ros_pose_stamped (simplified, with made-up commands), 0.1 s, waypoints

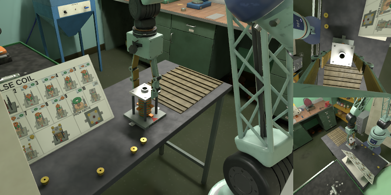R 534 -243 145, 0 0 -100, 98 -19 0, 95. Base. Camera 57 509 693, 44 -71 -55, -85 -53 0
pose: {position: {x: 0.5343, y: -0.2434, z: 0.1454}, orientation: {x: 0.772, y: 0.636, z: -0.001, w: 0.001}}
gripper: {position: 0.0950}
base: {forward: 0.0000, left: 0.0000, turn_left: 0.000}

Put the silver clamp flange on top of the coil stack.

pose: {position: {x: 0.5343, y: -0.2434, z: 0.1384}, orientation: {x: 0.771, y: 0.637, z: 0.001, w: 0.002}}
gripper: {position: 0.0842}
base: {forward: 0.0002, left: 0.0001, turn_left: 0.000}
